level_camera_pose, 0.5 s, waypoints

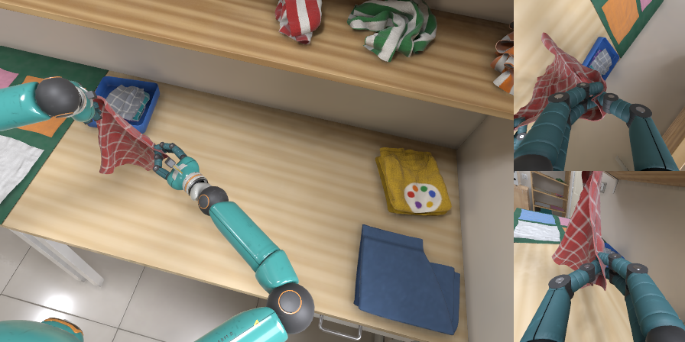R -217 806 560, -67 19 72, 63 -38 68, 0, tips 0 -3 145, 12 3 147, -12 4 147. L -375 682 609, -17 76 62, -41 -63 66, 0, tips 0 0 141, 12 -3 144, -12 -6 145. Base. Camera 1842, 5 84 53, 100 -6 0
R446702390433519572563462568000t500500500i500500500m500500500 L406670402483576562459437566000t500500500i500500500m500500500 B500500500

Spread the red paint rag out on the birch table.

R452697393433534566550455574000t500528481i500477486m500475486 L408672406493574567472434570000t500482488i500516490m500519489
